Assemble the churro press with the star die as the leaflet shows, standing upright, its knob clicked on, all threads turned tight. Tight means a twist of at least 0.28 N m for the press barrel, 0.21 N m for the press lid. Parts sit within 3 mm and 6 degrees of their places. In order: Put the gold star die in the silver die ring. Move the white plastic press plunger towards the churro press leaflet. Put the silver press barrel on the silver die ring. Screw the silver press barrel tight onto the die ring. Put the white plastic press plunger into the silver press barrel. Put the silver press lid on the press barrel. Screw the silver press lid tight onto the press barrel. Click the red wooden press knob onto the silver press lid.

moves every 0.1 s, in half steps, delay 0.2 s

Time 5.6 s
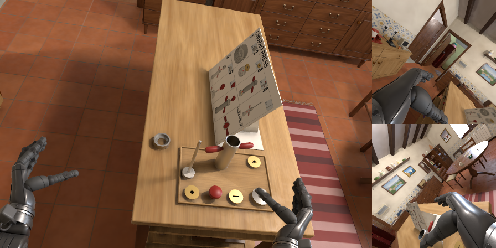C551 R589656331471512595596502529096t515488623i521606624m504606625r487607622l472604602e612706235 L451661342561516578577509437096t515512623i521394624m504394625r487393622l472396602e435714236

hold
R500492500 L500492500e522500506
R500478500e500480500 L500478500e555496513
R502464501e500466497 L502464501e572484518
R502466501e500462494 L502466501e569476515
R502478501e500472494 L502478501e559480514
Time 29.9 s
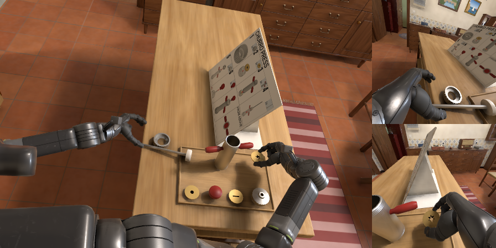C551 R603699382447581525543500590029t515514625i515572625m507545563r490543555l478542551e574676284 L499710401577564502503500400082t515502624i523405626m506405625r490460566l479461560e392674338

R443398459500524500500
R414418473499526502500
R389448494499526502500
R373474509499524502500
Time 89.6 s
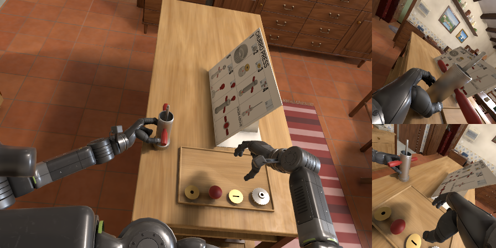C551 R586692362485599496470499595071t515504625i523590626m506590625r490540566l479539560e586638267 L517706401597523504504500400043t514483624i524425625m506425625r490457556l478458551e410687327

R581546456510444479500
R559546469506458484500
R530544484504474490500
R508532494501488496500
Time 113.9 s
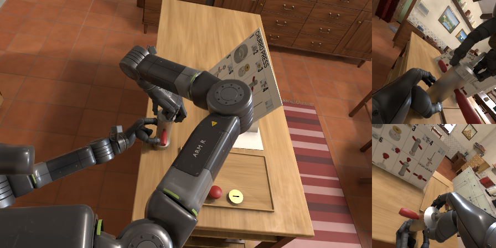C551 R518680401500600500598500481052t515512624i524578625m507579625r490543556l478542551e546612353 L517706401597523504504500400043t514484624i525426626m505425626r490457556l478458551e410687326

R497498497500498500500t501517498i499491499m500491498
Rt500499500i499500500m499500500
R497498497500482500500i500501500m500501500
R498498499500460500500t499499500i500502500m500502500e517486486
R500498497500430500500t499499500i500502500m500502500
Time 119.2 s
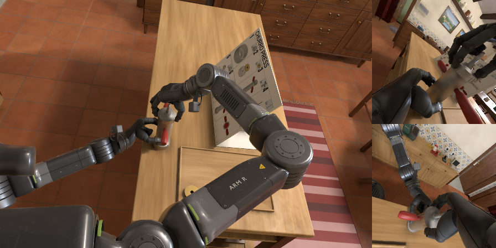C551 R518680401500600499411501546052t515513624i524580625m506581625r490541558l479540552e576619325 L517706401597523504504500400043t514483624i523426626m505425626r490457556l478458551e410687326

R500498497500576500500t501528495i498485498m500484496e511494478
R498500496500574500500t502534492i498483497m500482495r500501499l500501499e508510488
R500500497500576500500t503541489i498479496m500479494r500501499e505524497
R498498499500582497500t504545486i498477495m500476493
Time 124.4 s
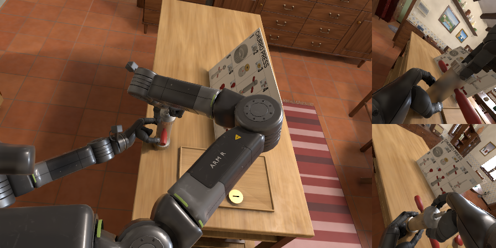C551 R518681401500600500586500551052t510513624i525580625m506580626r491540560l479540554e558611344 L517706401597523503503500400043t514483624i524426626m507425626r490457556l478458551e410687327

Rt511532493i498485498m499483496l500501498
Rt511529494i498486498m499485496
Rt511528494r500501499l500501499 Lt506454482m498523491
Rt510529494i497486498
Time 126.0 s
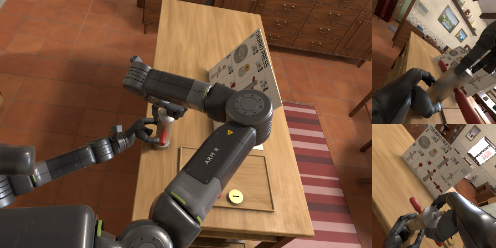C551 R518681401500600500593500536053t514512624i524580626m506580626r490543556l478542551e555611347 L517706401597523503503500400043t514483624i524426626m506425626r490457556l478458551e410686327

R502452491500492500500t501499500i500502500m499502500
R518436476500480500500t500498500i500502500m500502500e537474461
R538446456500468500500t501497500m500503500r500499502l500499501e564482436
R563486433500458500500t501500500i499500500m501500500r500500504l501498505
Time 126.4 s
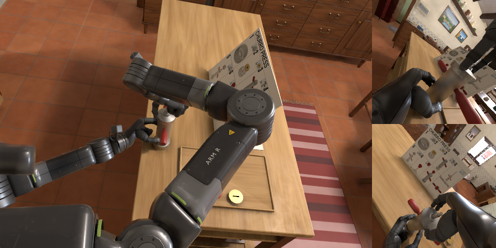C551 R518675400500600500592500538057t514510624i525582626m505582626r490543556l478542551e558608343 L516706401597523504504500400043t515483624i524426626m506425625r490457556l478458551e410687326

R581528416498450499500t501502500r500499504l500499503
R584550409498446499500r500498506l501499505
R581552409500446500500t501502500r500498505l500499504
R576552412502448501500r500499504
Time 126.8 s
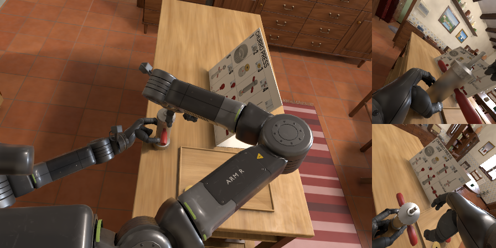C551 R532674386500600500576500565058t514509624i524583626m506582626r490542560l478540555e578617320 L516706401597523504504500400043t515483624i523426626m506425625r490457556l478458551e410687326

R578552414500448500500r500500502l500500502e544616300
R582552412500448500500t500501500r500500502e511596289
R583552413500450500500l501500501e484570293
R578554417500452500500e465544321
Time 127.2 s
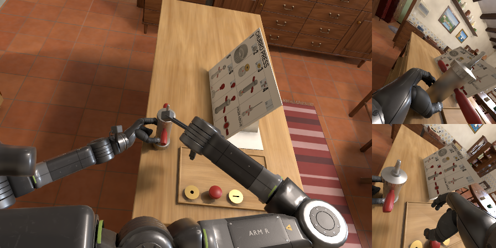C551 R548685369500600500547500588057t515510624i524582626m506582626r490541565l478539559e588638281 L516706401597523504504500400043t515483624i523426626m506425625r490457556l478458551e410687326

R563554433501458498500e461522371
R541550459501472498500e473508424
R514542483500486500500e489502470
R501526498
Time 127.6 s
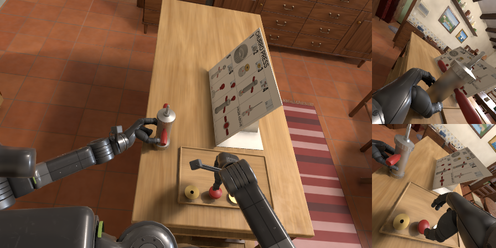C551 R563697353500600500517500599056t515511624i524582626m506582626r490540566l479539560e581644253 L516706401597523504504500400043t515483624i523426626m505425625r490457556l478458551e410687326

hold
hold
hold
hold
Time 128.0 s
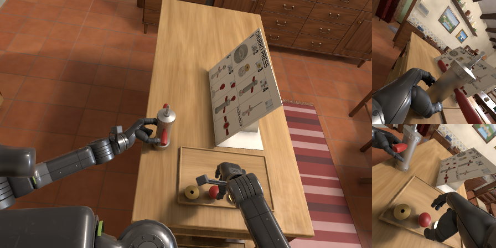C551 R564701352500600500513500599056t515511624i524582626m506582626r490540566l479539560e581644252 L516706401597523504504500400043t515483624i523426626m505425625r490457556l478458551e410687326

hold
R497498503
R496498505
hold
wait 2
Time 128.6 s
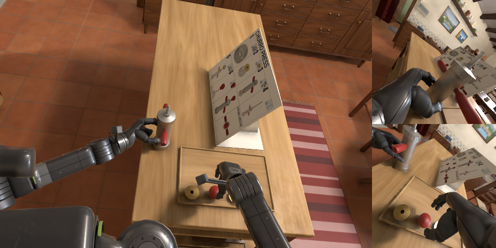C551 R564701352500600500514500599056t515511624i524582626m506582626r490540566l479539560e581644253 L517706401597523504504500400043t515483624i523426626m505425625r490457556l478458551e410687326

R499514502t500505500i500495500m500494500
R500528500
R500538500t500505500i500495500m500494500
R498538499t500504500i500495500m500494500e499510504
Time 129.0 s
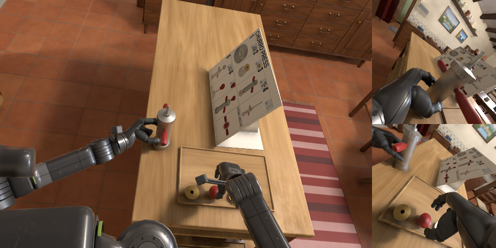C551 R564704353500600500514500599049t515514624i524579626m506578626r490540566l479539560e581644254 L517706401597523504504500400043t515483624i523426626m505425625r490457556l478458551e410687326

R497536500t500504500i500494500m500494500
R498530499t500504500i500494500m500494500
R497518500t500504500i500494500m500494500
Rt500499500i500497500m500499499
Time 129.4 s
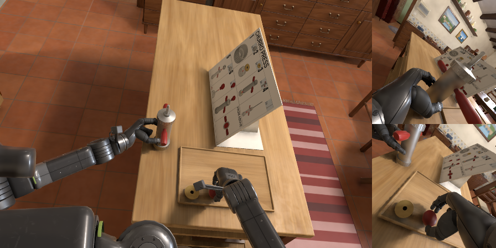C551 R564712352500600500514500599038t515518625i524572626m506571626r490540566l479539560e581646254 L517706401597523504504500400043t515483624i523426626m505425625r490457556l478458551e410687326

Rt501517497i499492498m500492497r500500498l500500499
Rt503535489i498484495m499485493r500500497l500500497
Rt505547480i497478492m499478490
Rt506545481i497478492r500500497l501500497
Rt506545481i497476492m499478491r500500497
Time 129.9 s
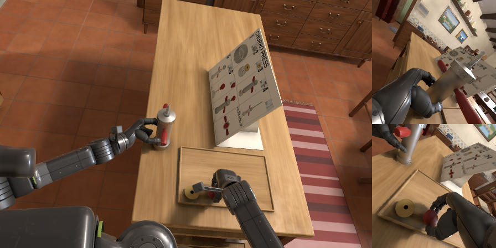C551 R564713352500600500514500599034t514520624i524570625m506569625r490540564l479539558e581646255 L517706401597523504504500400043t515483624i523426626m505425625r490457556l478458551e410687326

R499490502l501501498
R499472502498502499500t505542482m500479491r500500497l500500498 Lt505454482
R495446506500504500500t504539485i498478493m501481492l500500498
R487422512501508498500t503535488i499480495m500483494r500501497l500500498e502498504
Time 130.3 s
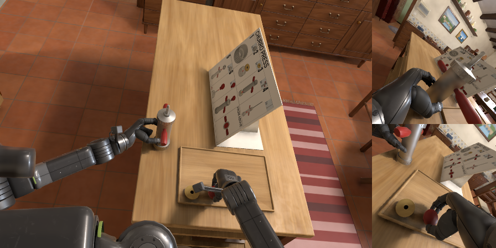C551 R564712352500600500514500599034t515521624i523571625m505568625r490540561l479540555e581645254 L517706401597523504504500400043t515483624i523426626m505425625r490457556l478458551e410687326

R469414529500514500500t503532489i499482495m499484494r500501497l500501498e511502536
R446416553500522500500t502530491i498483496m500485495
R430418572498528499500t502527492i498485496m500487495r499501498l500501499
R423420579498530499500t502525493i498486496l500501499
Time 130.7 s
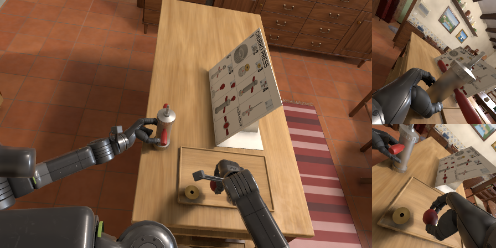C551 R560697356500600500521500598034t515521624i524571626m506569625r490541557l479540552e584644262 L517706400597523504504500400043t514483624i523426626m505425625r490457556l478458551e410687326

R425422578500530500500t502524494m500488496r500501499
R423424576500530500500t502525493r500502499
R424422575500532500500t503530491i498484496m500486495
R423422576500532500500t503533489i498483495m499485494
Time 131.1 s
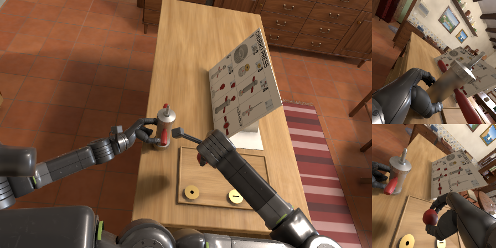C551 R546681372500600500541500591035t515520624i524570625m506569625r490542556l478541551e588632294 L517706401597523504504500400043t514483624i523426626m505425625r490457556l478458551e410687326

R423422576500530500500t503536487i497481494m499483493e441412635
R423422576501528498500
R427426572501528498500t504536487
R431436564500528500500i498480494m499482493
